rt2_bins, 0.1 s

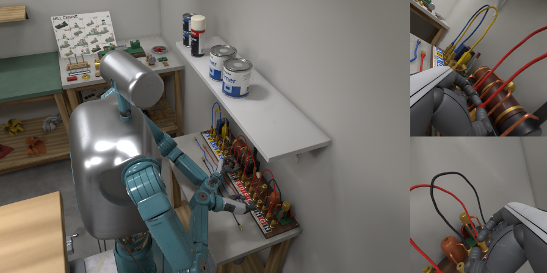R 472 -183 116, 82 38 -42, 42 -91 0, 5, tips 18 33 106, 18 61 108, 6 43 74. L 559 70 58, 99 -3 -14, -3 -100 1, 0, tips 19 -37 106, 20 -56 108, 7 -45 63. Base. Camera -21 -838 1131, 31 70 -65, 92 -38 3

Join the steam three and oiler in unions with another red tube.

0 128 128 128 128 128 128 230 128 128 128 128 128 128 128 128 128 128 128 128 128 128 128 255 128 130 129 128 126 129 128 128 128 128 128 128
